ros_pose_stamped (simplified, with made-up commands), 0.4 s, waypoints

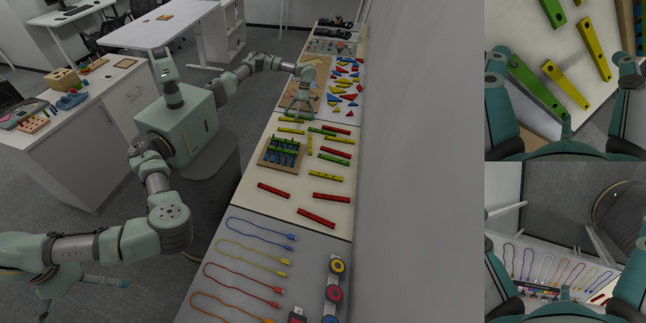R 165 -586 198, 0 0 -100, 0 100 0, 142, tips 0 -108 127, 96 55 129, -96 55 129. L 351 530 32, 8 -49 -87, 13 -86 50, 142, tips 0 83 145, 81 -42 141, -80 -42 142. Base. Camera 621 -488 838, -36 55 -75, 87 49 -5
right_pose: {position: {x: 0.1645, y: -0.5858, z: 0.1977}, orientation: {x: 0.000, y: -1.000, z: 0.000, w: 0.001}}
right_gripper: {position: 0.1421}
right_thumb: {thumb_x: 0.0000, thumb_y: -0.1081, thumb_z: 0.1274}
right_index: {index_x: 0.0957, index_y: 0.0552, index_z: 0.1287}
right_middle: {middle_x: -0.0957, middle_y: 0.0552, middle_z: 0.1287}
left_pose: {position: {x: 0.3505, y: 0.5295, z: 0.0318}, orientation: {x: 0.963, y: 0.073, z: 0.022, w: 0.258}}
left_gripper: {position: 0.1421}
left_thumb: {thumb_x: 0.0000, thumb_y: 0.0826, thumb_z: 0.1453}
left_index: {index_x: 0.0808, index_y: -0.0420, index_z: 0.1415}
left_middle: {middle_x: -0.0802, middle_y: -0.0418, middle_z: 0.1416}
base: {forward: 0.0000, left: 0.0000, turn_left: 0.000}

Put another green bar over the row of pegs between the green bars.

right_pose: {position: {x: 0.1645, y: -0.5860, z: 0.1977}, orientation: {x: 0.000, y: -1.000, z: -0.001, w: 0.000}}
right_thumb: {thumb_x: 0.0000, thumb_y: -0.1088, thumb_z: 0.1267}
right_index: {index_x: 0.0959, index_y: 0.0554, index_z: 0.1284}
right_middle: {middle_x: -0.0959, middle_y: 0.0554, middle_z: 0.1284}
left_pose: {position: {x: 0.3505, y: 0.5291, z: 0.0338}, orientation: {x: 0.963, y: 0.079, z: 0.018, w: 0.257}}
left_thumb: {thumb_x: 0.0000, thumb_y: 0.0800, thumb_z: 0.1471}
left_index: {index_x: 0.0639, index_y: -0.0369, index_z: 0.1482}
left_middle: {middle_x: -0.0641, middle_y: -0.0370, middle_z: 0.1485}
base: {forward: 0.0000, left: 0.0002, turn_left: 0.000}
